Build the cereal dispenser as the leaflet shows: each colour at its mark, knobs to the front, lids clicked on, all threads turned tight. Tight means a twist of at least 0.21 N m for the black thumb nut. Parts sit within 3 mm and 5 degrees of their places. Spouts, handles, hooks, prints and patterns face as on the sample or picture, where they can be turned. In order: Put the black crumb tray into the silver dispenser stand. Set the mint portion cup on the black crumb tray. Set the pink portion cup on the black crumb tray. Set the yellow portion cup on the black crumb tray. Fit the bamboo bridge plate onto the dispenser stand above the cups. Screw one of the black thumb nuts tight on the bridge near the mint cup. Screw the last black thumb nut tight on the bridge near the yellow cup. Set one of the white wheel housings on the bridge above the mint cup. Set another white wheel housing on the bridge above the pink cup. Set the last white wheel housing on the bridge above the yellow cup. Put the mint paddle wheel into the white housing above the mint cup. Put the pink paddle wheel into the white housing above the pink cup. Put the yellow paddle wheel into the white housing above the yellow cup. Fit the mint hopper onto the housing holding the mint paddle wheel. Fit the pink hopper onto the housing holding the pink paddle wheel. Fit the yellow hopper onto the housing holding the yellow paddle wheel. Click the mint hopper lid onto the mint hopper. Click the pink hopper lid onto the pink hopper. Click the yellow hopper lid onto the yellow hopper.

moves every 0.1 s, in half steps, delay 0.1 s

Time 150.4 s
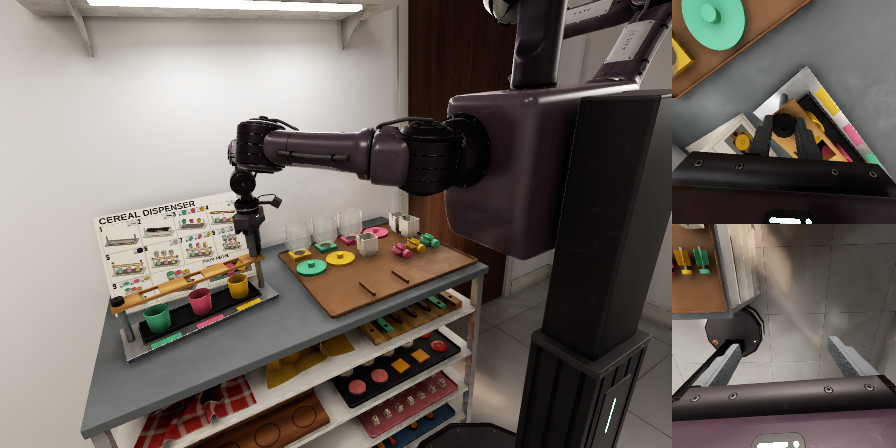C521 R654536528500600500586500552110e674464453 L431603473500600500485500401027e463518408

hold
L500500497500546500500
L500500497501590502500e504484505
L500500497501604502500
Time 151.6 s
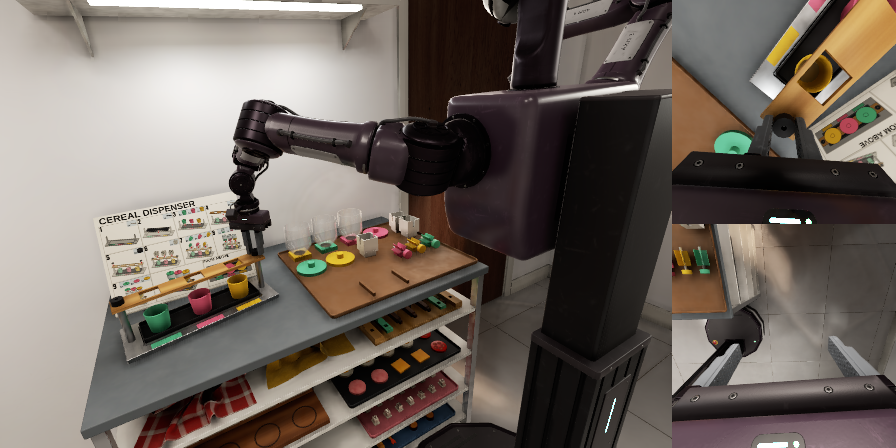C521 R654536528500600500586500552110e674464453 L431603473500600500408500540027e464510410

L503500498500604500500e501506504
L503500498500606500500
L503498498500606500500e501506504
L503498498500604500500
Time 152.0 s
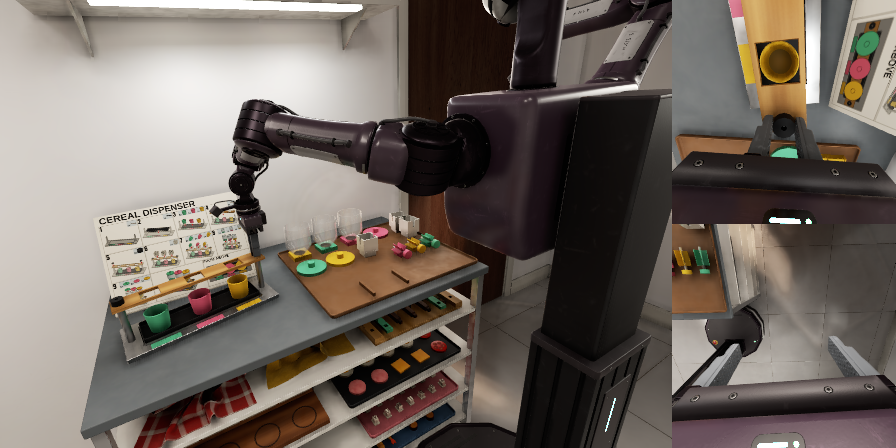C521 R654536528500600500586500552110e674464453 L431603473500600500464500593027e464510410

L503498498500604500500e502504506
L503498498500604500500
L503498498500604500500e502504506
L505498496500604500500e499510506
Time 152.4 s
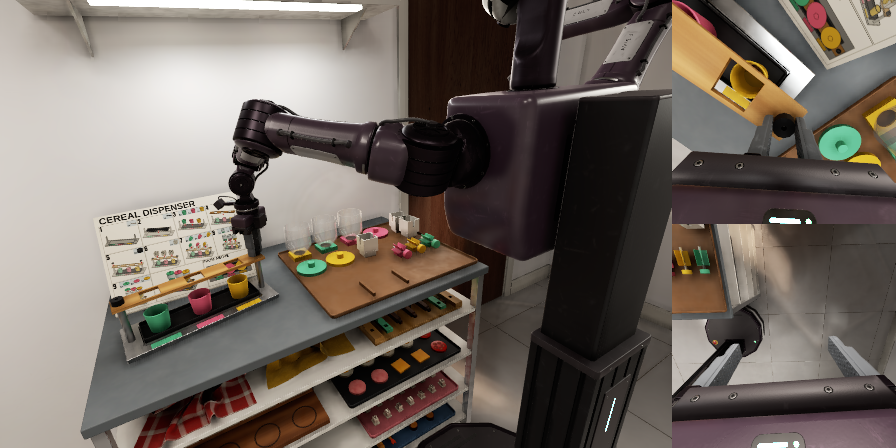C521 R654536528500600500586500552110e674464453 L431603473500600500541500591027e464510410

L504498495500606500500
L504498495500606500500e503502510
L504498495500604500500
L502498496500604500500e502504506
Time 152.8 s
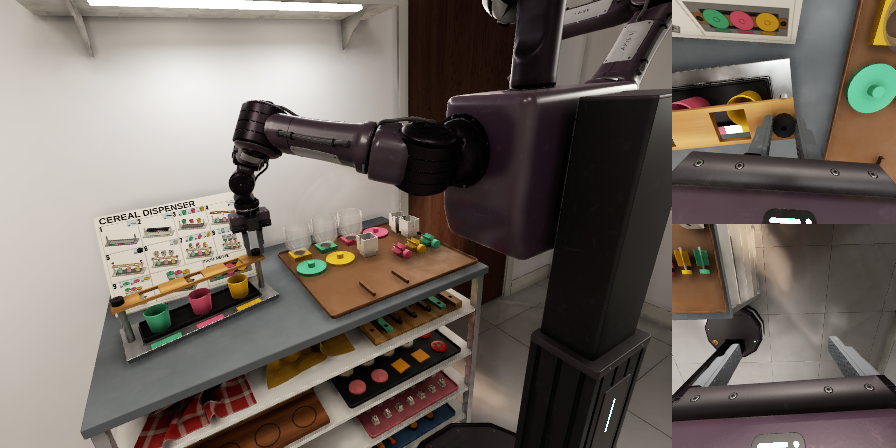C521 R654536528500600500586500552110e674464453 L431603473500600500594500534027e464510409

L502498496500604500500
L502498496500604500500e503504510
L502498496500604500510e501508509
L502498496500604500509
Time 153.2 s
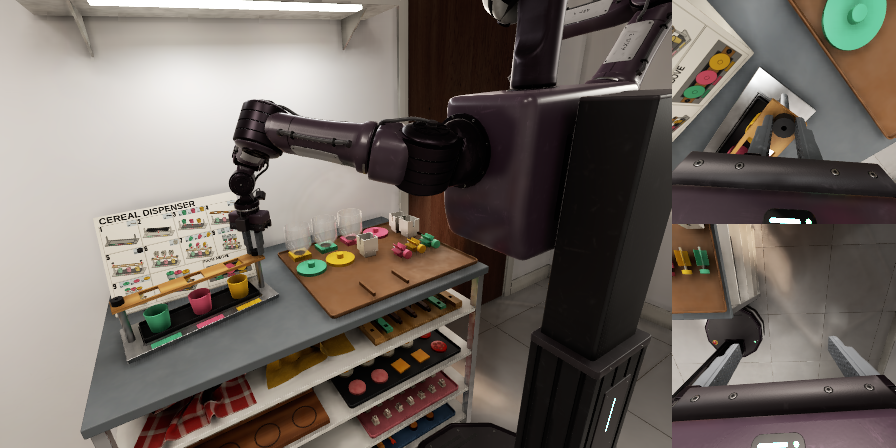C521 R654536528500600500586500552110e674464453 L431603473500600500590500457027e464510410

L502498496500598500500
L502498496500562500500
L502498496500522500500
hold
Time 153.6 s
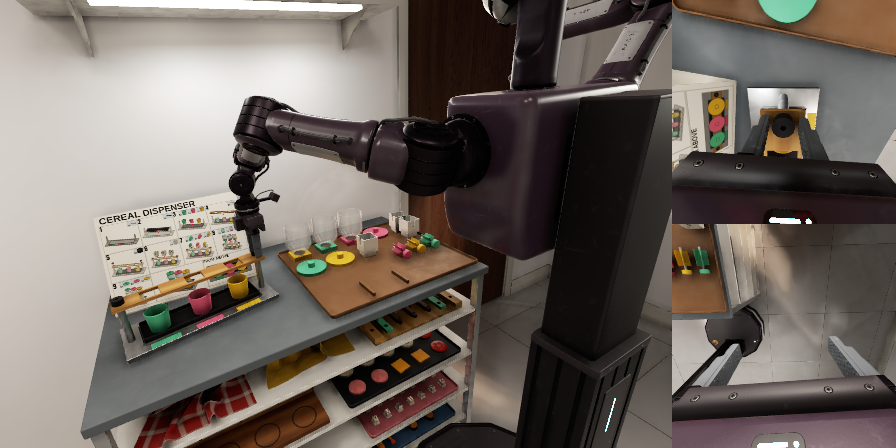C521 R654536528500600500586500552110e674464453 L431603473500600500553500415037e465508410

hold
hold
hold
hold
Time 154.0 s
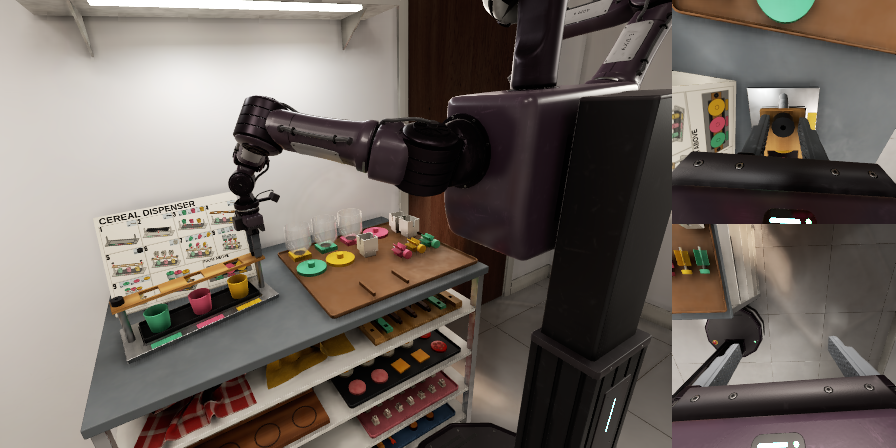C521 R654536528500600500586500552110e674464453 L431603473500600500553500415036e465508410

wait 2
L500498497500456500500
L500498497500412500500
L500500497500396500500
L500500497500396500500
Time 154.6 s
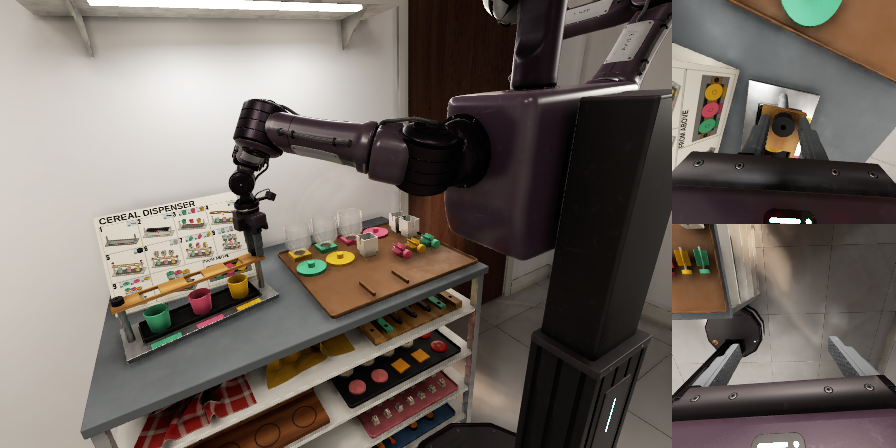C521 R654536528500600500586500552110e674464453 L431603473500600500577500436036e464510410

L502498499500396500500
L503498498500396500500
L500498497500396500500
L500498497500394500500
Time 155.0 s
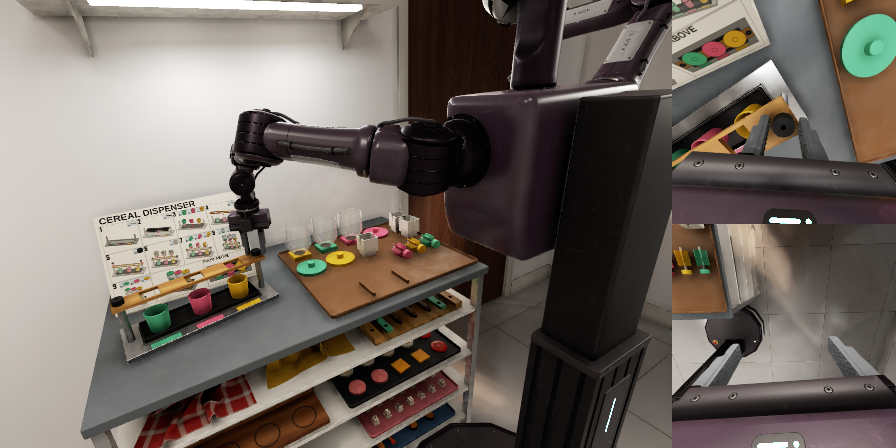C521 R654536528500600500586500552110e674464453 L431603473500600500599500510036e463514409

L503500498500394500500e502502506
L502500499500396500500
L502496499500396500500e503498508
L502498496500396500500
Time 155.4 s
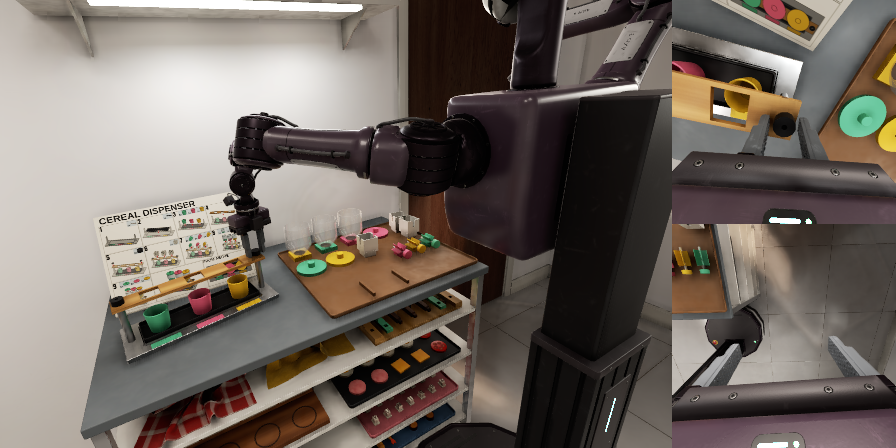C521 R654536528500600500586500552110e674464453 L431603473500600500562499578036e463516408

L502498499500396500500e503498508
L500500497500394500500
L502498499500394500500e504500512
L502500496500396500500
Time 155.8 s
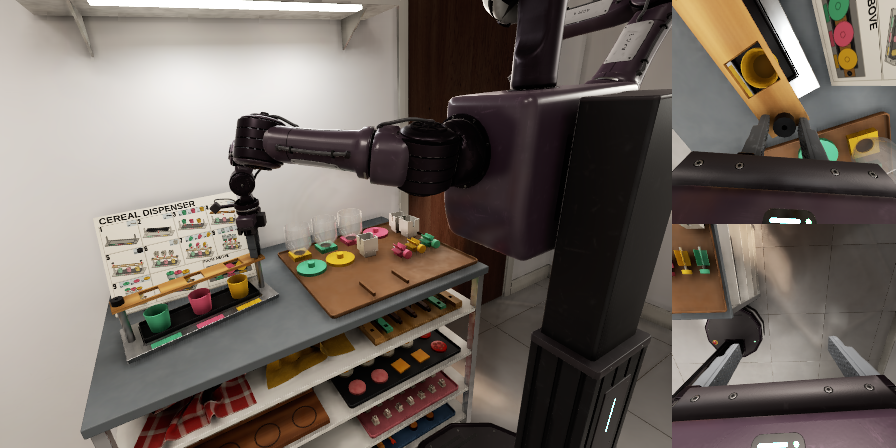C521 R654536528500600500586500552110e674464453 L431603473500600501487499599036e463516408

L503498498500396500500e503502510
L502498496499396498500
L502498499500396500500e504500512
L500500497500394500500
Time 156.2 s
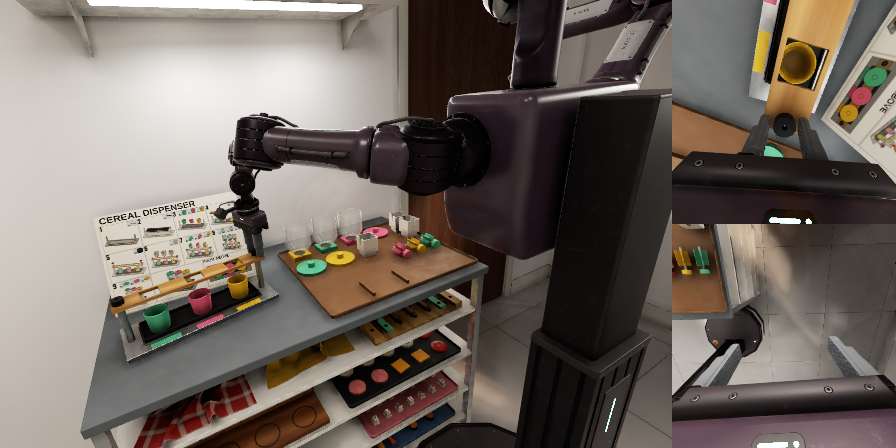C521 R654536528500600500586500552110e674464453 L431603473500600500421500561036e463516408

L502496499500394500500e504496509
L502500496500394500500
L502496499500396500500e503498508
L500498497500396500500
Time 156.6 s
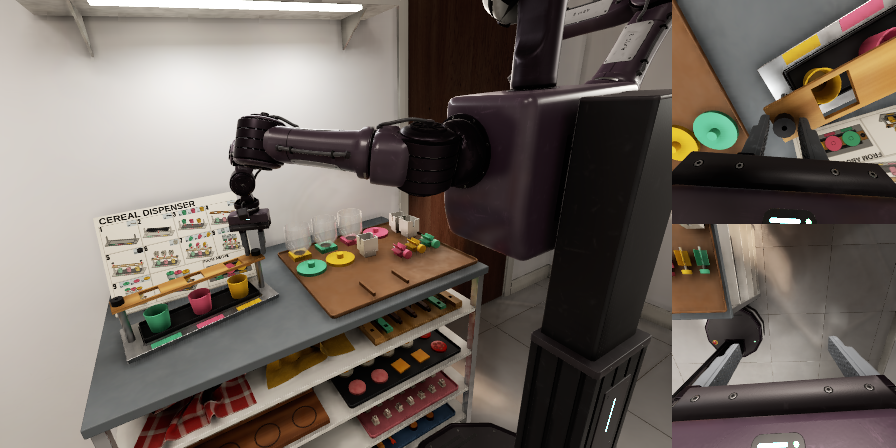C521 R654536528500600500586500552110e674464453 L431603473500600500401500485036e463516408

L502498499500396500500e503498508
L502500496500394500464
L502498499500396500500
L502500496500402500500e501508504
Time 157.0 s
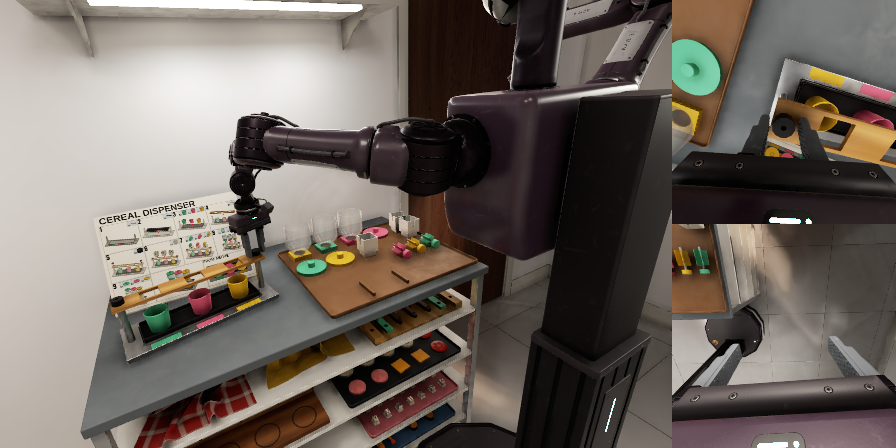C521 R654536528500600500586500552110e674464453 L431603473500600500441500419036e463516408

L500498497500440500500
L500498497500478500500
hold
hold
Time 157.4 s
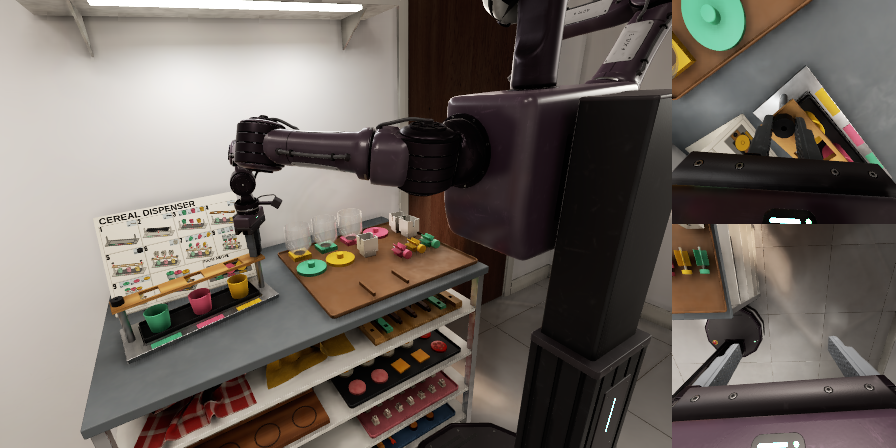C521 R654536528500600500586500552110e674464453 L431603473500600500485500401027e463517408

hold
hold
L500498497500546500500
L500498497500590500500
L500498497500604500500
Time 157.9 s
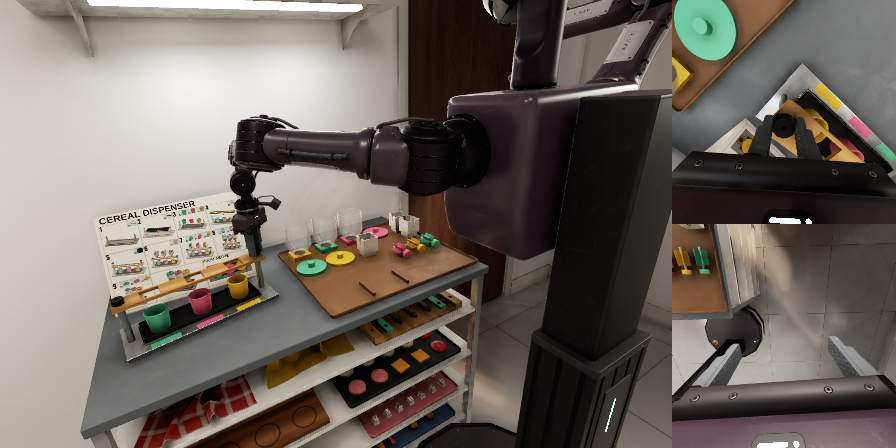C521 R654536528500600500586500552110e674464453 L431603473500600500462500408027e463517408

L500498497500604500500
L500498497500604500500e506482508
L502498499500606500500
L502498499500606500500
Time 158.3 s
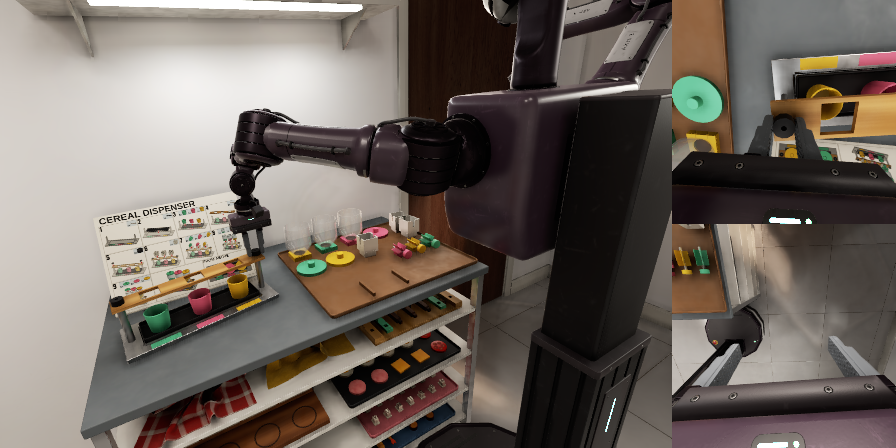C521 R654536528500600500586500552110e674464453 L431603473500600500408500462027e463514409

L502498499502604499500
L502498499502604499500
L503498498500606500500
L503496498500606500500e502502506
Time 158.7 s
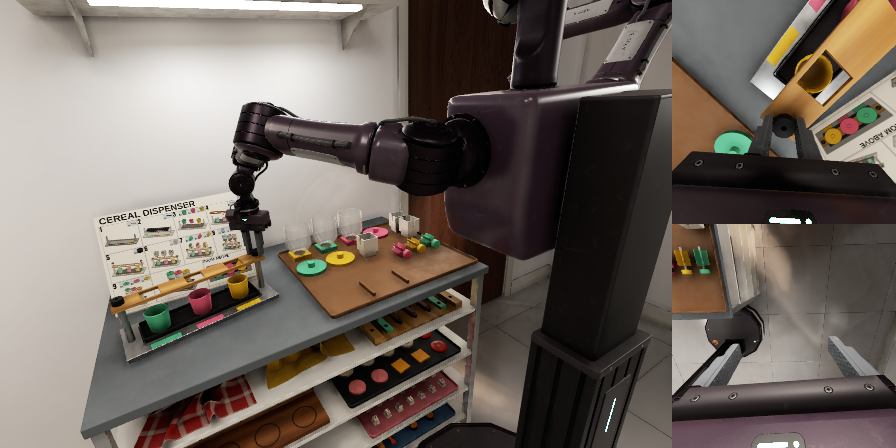C521 R654536528500600500586500552110e674464453 L431603473500600500408500540027e464511409

L503496498502604499500
L503496498500604500500e502502506
L503496498500606500500
L503496498500606500500e503500508
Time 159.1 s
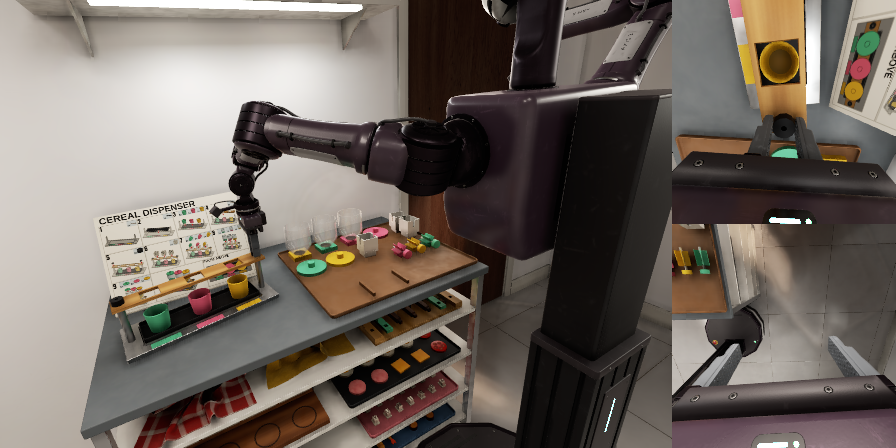C521 R654536528500600500586500552110e674464453 L431603473500600500464500593027e464510409

L503496498500604500500e501508504
L505496496500604500500
L505496496500604500500e502502506
L505496496500606500500
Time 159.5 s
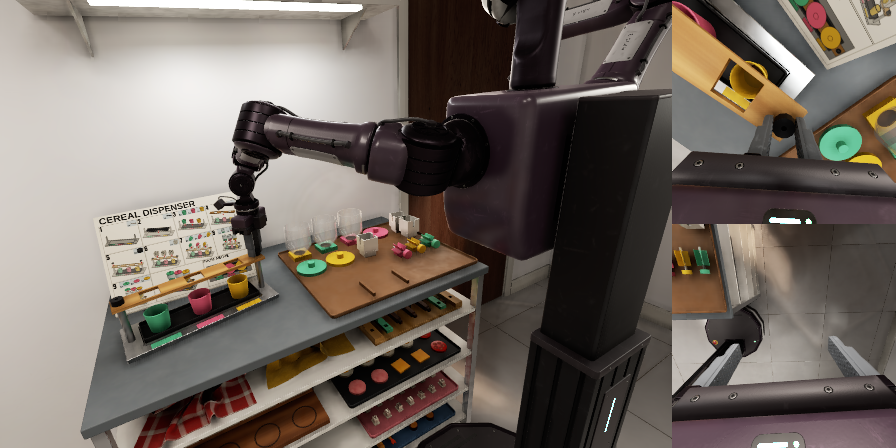C521 R654536528500600500586500552110e674464453 L431603473500600500542500591027e464510409

L505496496500606500500e502502506
L504496495500604500500
L504496495500604500500e502502506
L504496495500604500500e501508509
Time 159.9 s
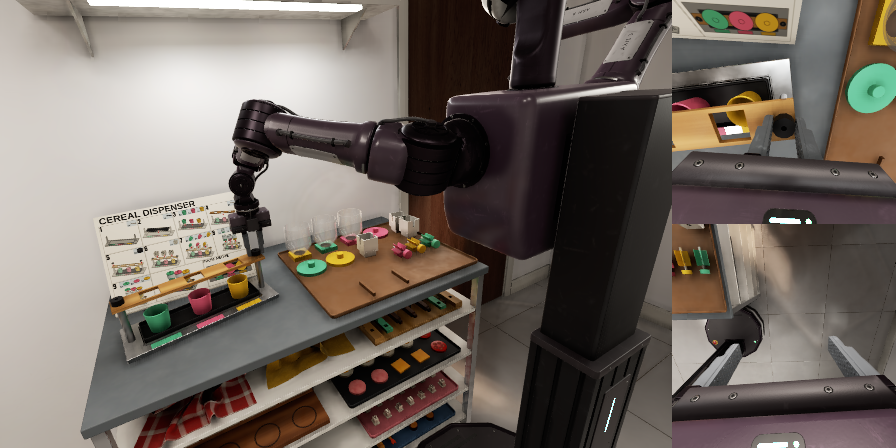C521 R654536528500600500586500552110e674464453 L431603473500600500594500533027e464510409

L504496495500604500500
L504496495500606500500e502502506
L502496496500606500510
L502496496500604500500
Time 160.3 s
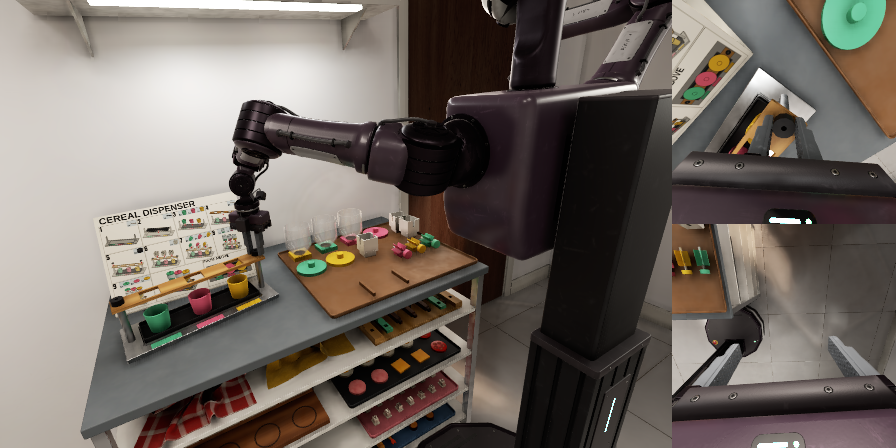C521 R654536528500600500586500552110e674464453 L431604473500600500590500456027e464510409

L502496496500596500500
L501496494500560500500
L502496496500522500500
hold
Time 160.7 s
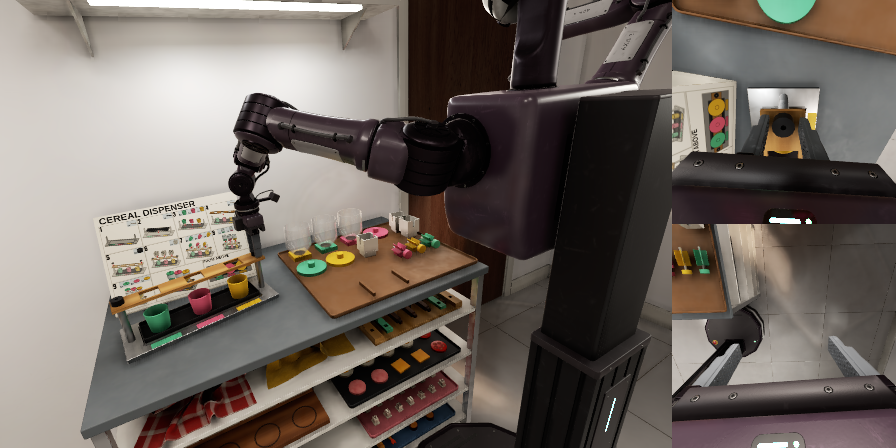C521 R654536528500600500586500552110e674464453 L431603473500600500552500415037e465507410

hold
hold
hold
L500498497
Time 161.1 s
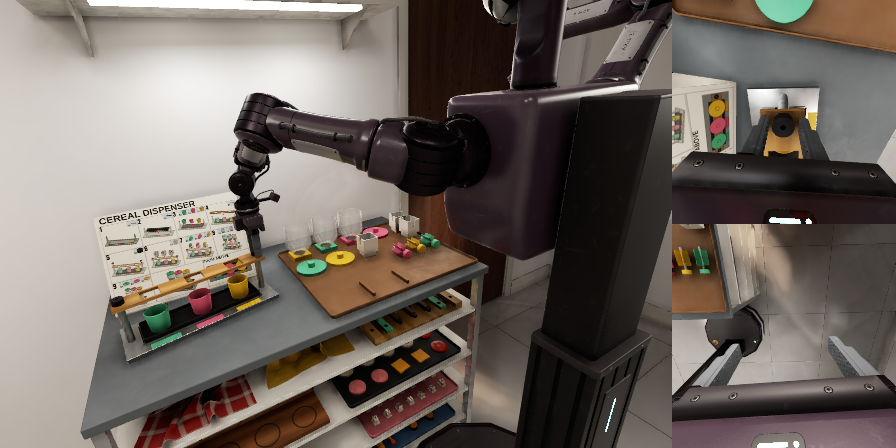C521 R654536528500600500586500552110e674464453 L431603473500600500551500414037e465507410

hold
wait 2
L500498497500456500500
L500498497500412500500
L500500497500396500500
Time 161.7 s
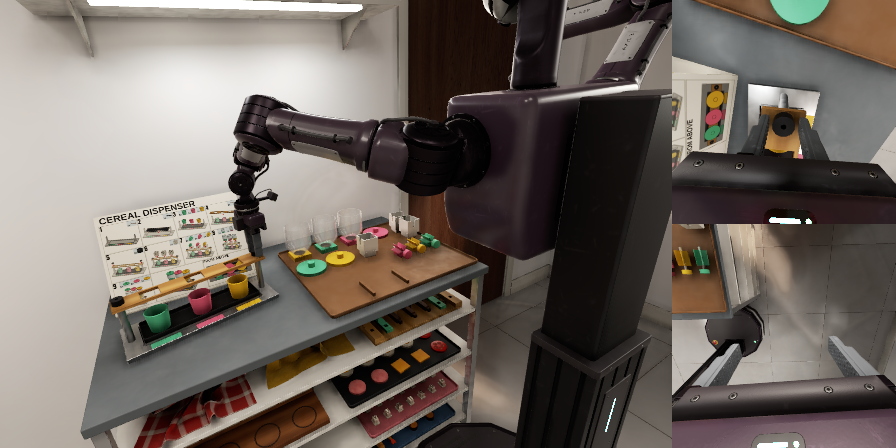C521 R654536528500600500586500552110e674464453 L431603473500600500570500428037e465508410

L502500499500396500500
L502500496500396500500
L503498498500396500500
L502498499500396500500
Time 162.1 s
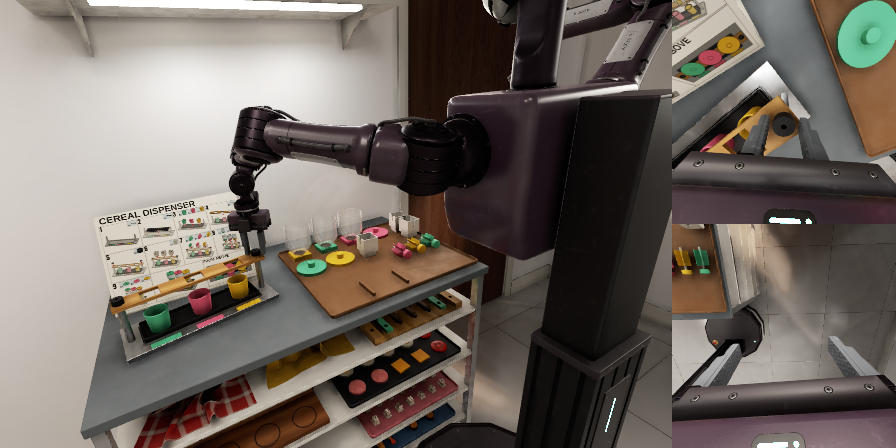C521 R654536528500600500586500552110e674464453 L431603473500600500600500499037e463512409

L500498497500396500500
L500498497500394500500e501508504
L503498498500394500500
L503498498500396500500e502502506
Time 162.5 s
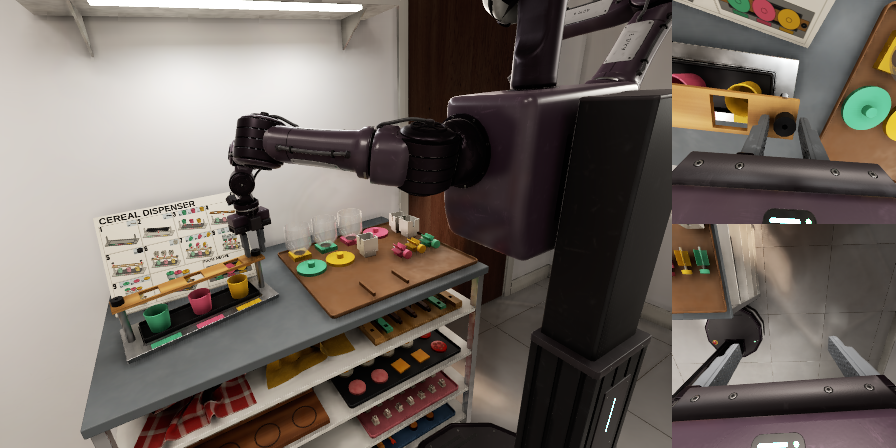C521 R654536528500600500586500552110e674464453 L431603473500600500570500571037e463515408

L500500497500396500500
L502498499500396500500e504500512
L503500498500396500500
L502498499500396500500e503498508
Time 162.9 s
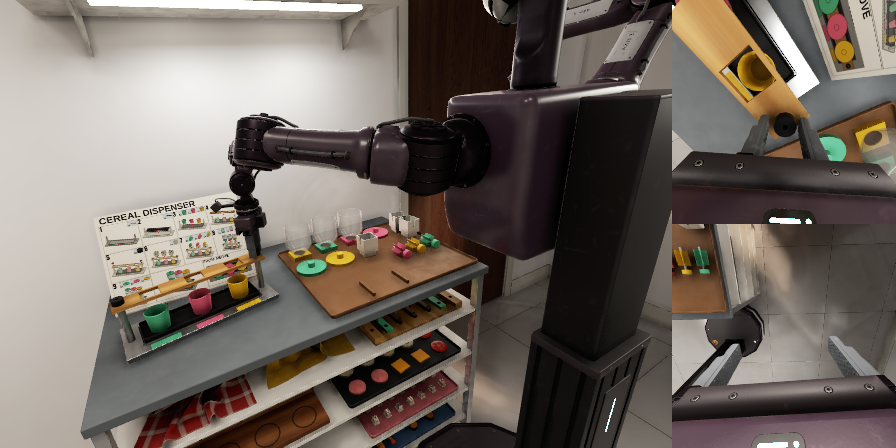C521 R654536528500600500586500552110e674464453 L431603473500600500499500600037e463516408

L502500496499396498500
L502496499500396500500e504500512
L500498497500396500500e503498508
L502498499500396500500
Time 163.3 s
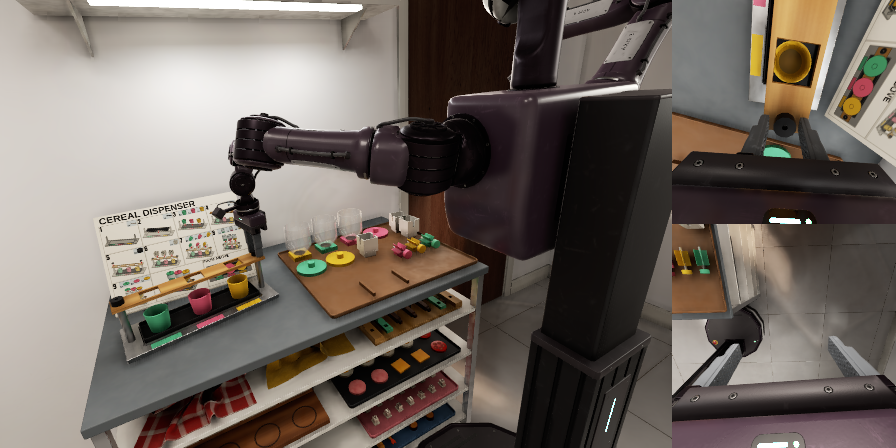C521 R654536528500600500586500552110e674464453 L431603473500600500428500569037e463516408

L503498498500394500500e502502506
L502500496500394500500
L500498497500396500500e503496508
L500500497500396500500
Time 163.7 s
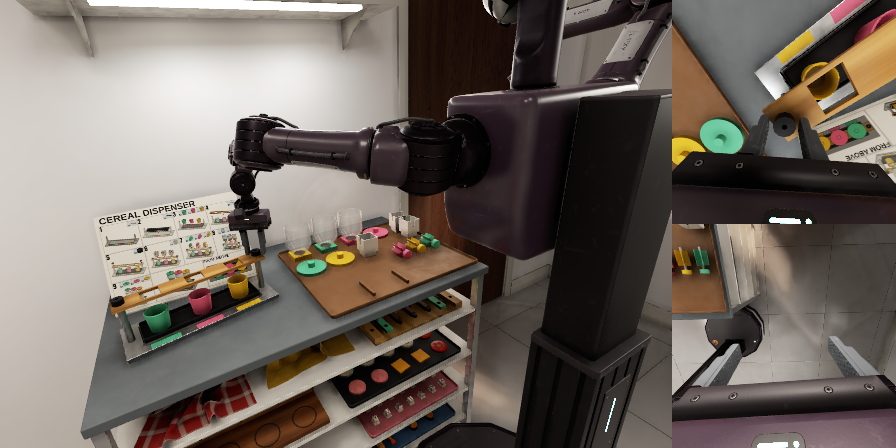C521 R654536528500600500586500552110e674464453 L431603473500600500400500497037e463516408

L503496500500396500500e503500508
L502500496499396498500e503500508
L502498499500396500463e503498508
L502498499500394500500
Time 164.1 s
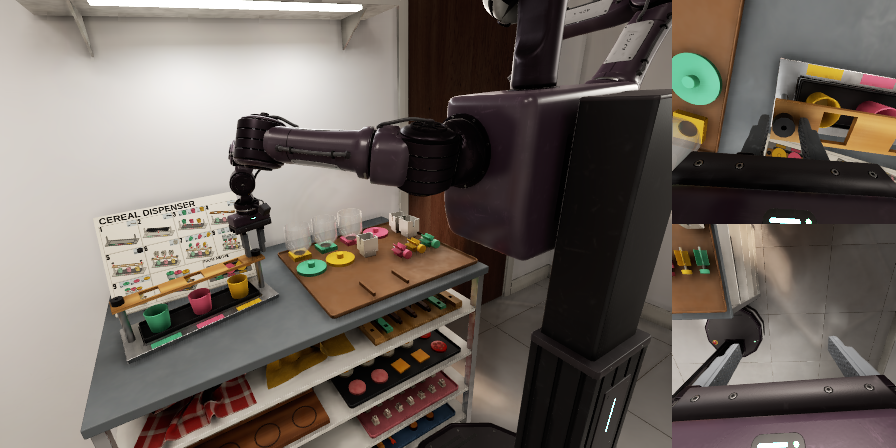C521 R654536528500600500586500552110e674464453 L431603473500600500432500427037e463516408

L502498499500402500500
L502500496500440500500
L500498497500480500500
hold
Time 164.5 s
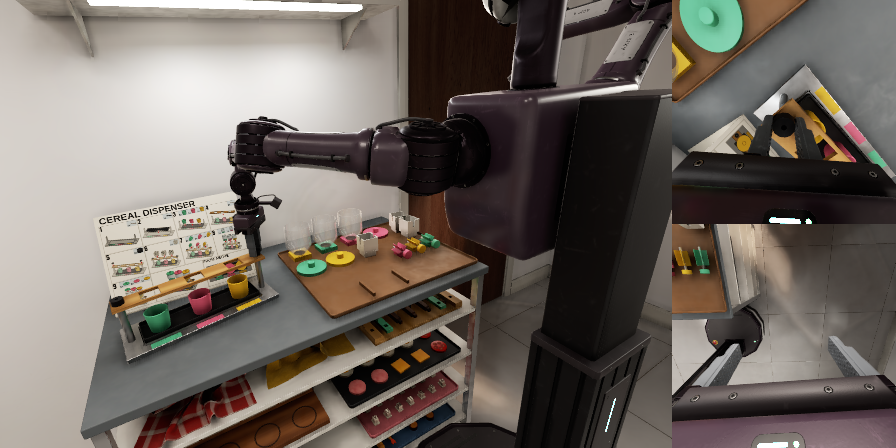C521 R654536528500600500586500552110e674464453 L431603473500600500482500402026e463518408

hold
hold
hold
L500498497500544500500e504492509
L500498497500588500500
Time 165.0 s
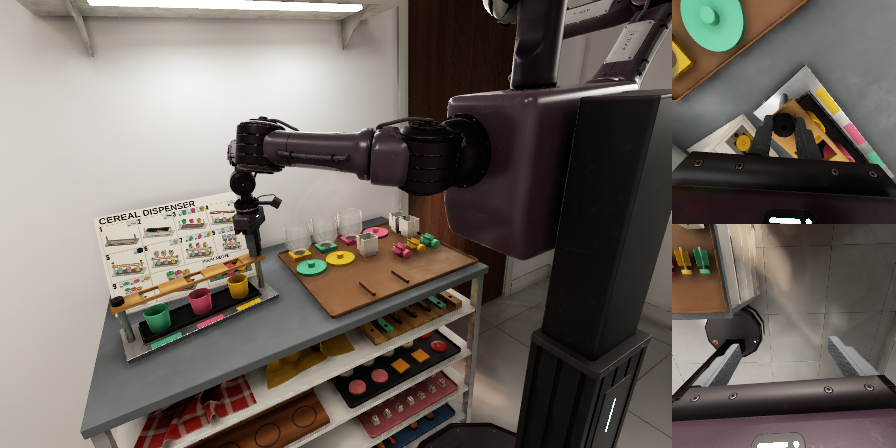C521 R654536528500600500586500552110e674464453 L431603473500600500478500402026e463518408

L500498497500602500500
L500498497500604500500e506482508
L500498497500604500500
L502498499500604500500
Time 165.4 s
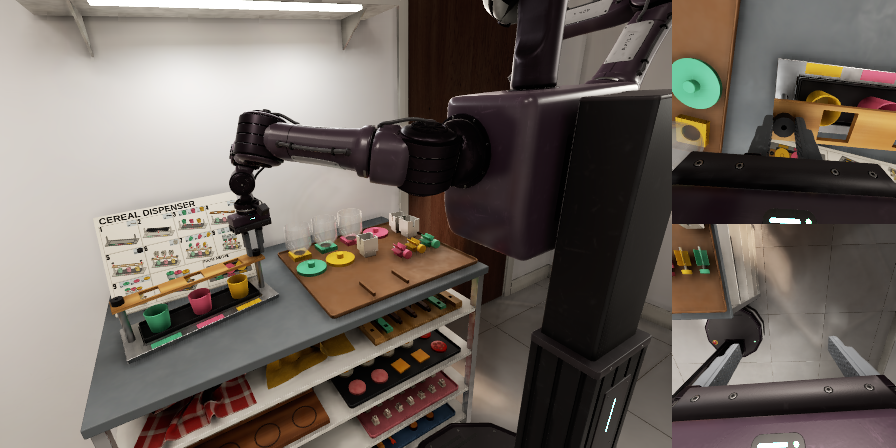C521 R654536528500600500586500552110e674464453 L431603473500600500416500446026e463514409

L502498499500604500500
L503498498500604500500
L503498498502604499500
L503498498502604499500e502496503
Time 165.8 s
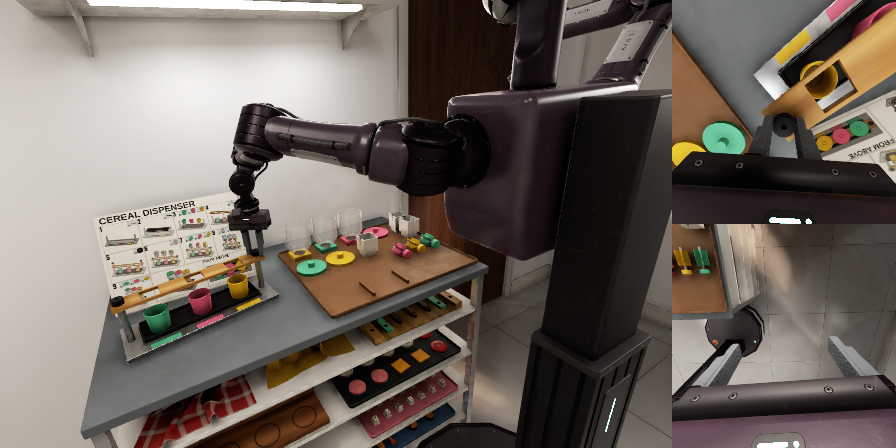C521 R654536528500600500586500552110e674464453 L431603473500600500402500521026e464511410

L503498498502604499500
L503498498500606500500e502502506
L503498498500606500500
L503498498500604500500e502504506
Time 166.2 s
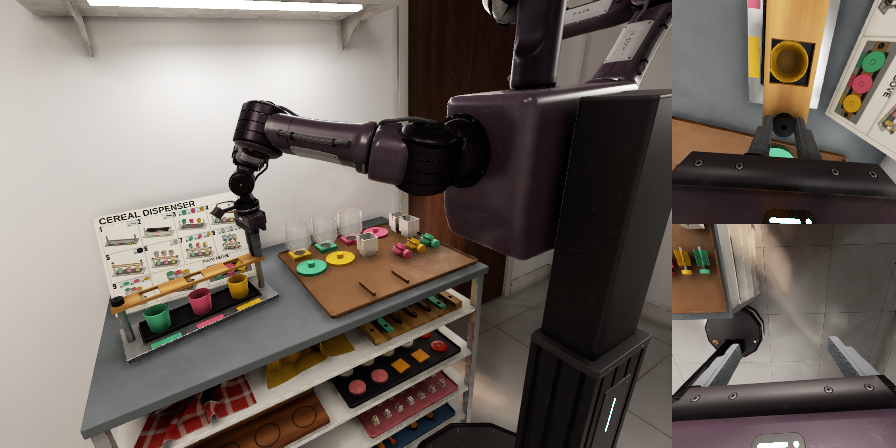C521 R654536528500600500586500552110e674464453 L431603473500600500447500585026e464510410

L503498498500604500500
L503498498502604499500e501504504
L503498498502604499500e500508503
L503498498500604500500
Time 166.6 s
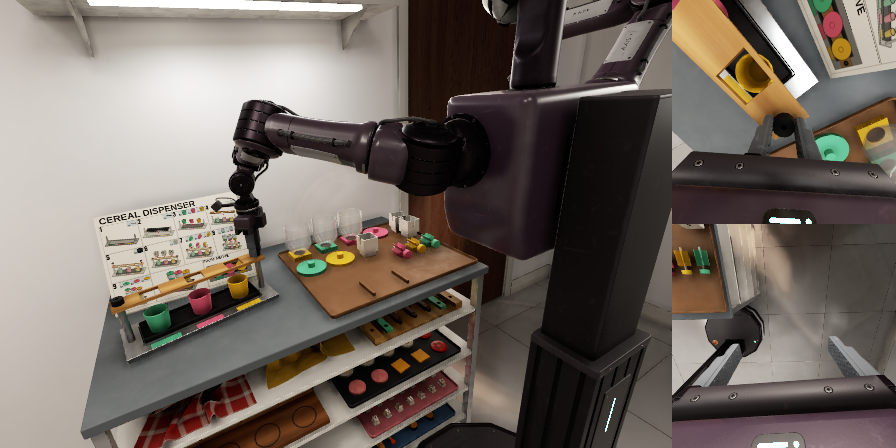C521 R654536528500600500586500552110e674464453 L431603473500600500523500597026e464510410

L503498498500604500500e501504502
L502498496502604499500
L502498496502604499500e501504504
L502498496500604500500
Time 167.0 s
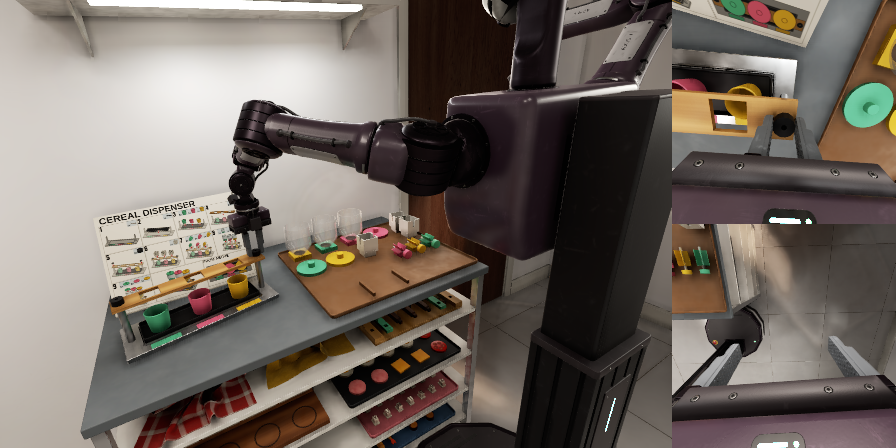C521 R654536528500600500586500552110e674464453 L431603473500600500585500552026e464510410

L502498496500604500500e502504506
L502498496500604500500
L502498496500604500500e502502506
L502498496500604500510e500508503
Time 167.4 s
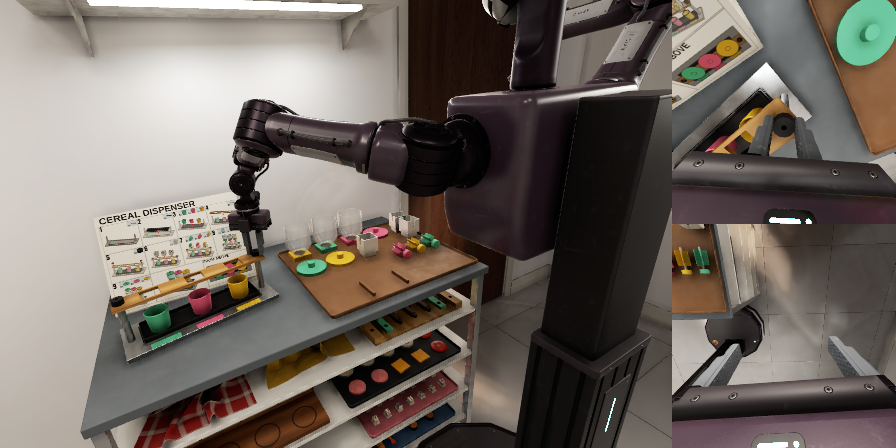C521 R654536528500600500586500552110e674464453 L431603473500600500597500476026e464510410

L502498496500604500500
L502496496500598500500
L502496496500562500500
L502498499
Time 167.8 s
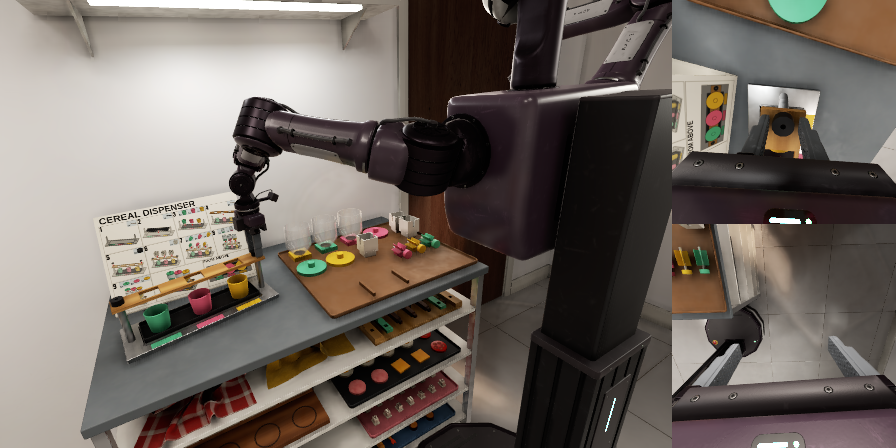C521 R654536528500600500586500552110e674464453 L431603473500600500556500417036e464509410

hold
hold
hold
hold
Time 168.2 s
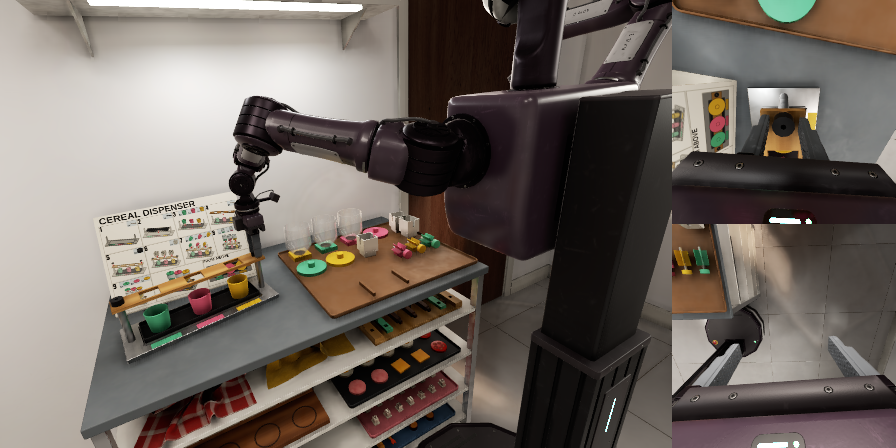C521 R654536528500600500586500552110e674464453 L431603473500600500553500415036e465509410

L502500496500484500500
L500502497500464500500
L500502497500436500500
L502500499502412499500
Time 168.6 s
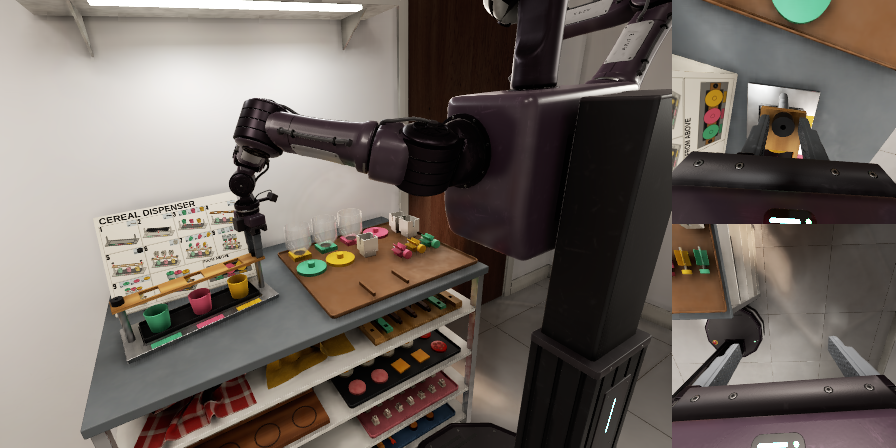C521 R654536528500600500586500552110e674464453 L431604473500600500568500427036e464509410

L502500499500400500500
L502498499500398500500
L503498498500398500500
L502500496500398500500
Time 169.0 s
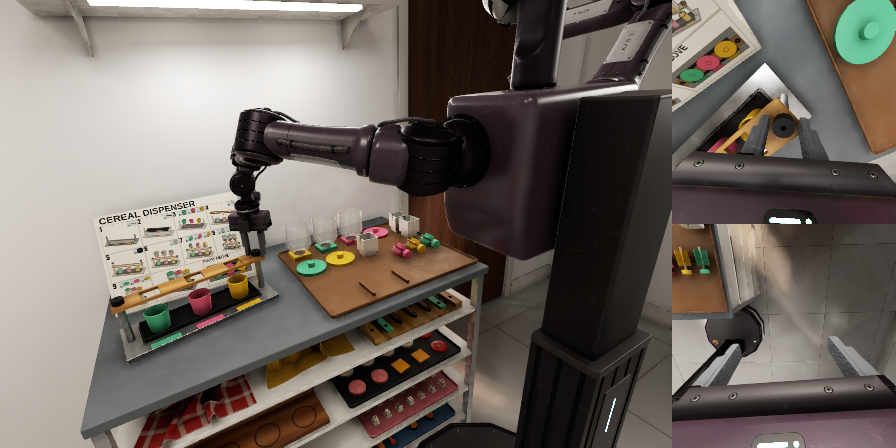C521 R654536528500600500586500552110e674464453 L431604473500600500600500493036e463513409

L500500497500398500500
L500498497500400500500e501508504
L502498499500400500500e503498508
L502498499500398500500
